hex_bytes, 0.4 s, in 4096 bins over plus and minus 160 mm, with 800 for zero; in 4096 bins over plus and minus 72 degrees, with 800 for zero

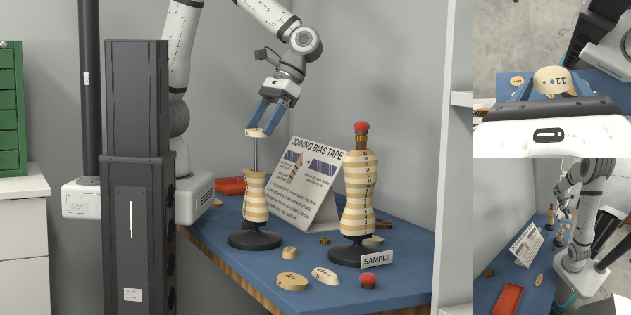R 55 191 1560, -48 85 -22, -41 0 91, 77. Base. Camera 495, 0 17 99, 100 -1 0

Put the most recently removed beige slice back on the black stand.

7D7B6961B7E97FC830631800800800
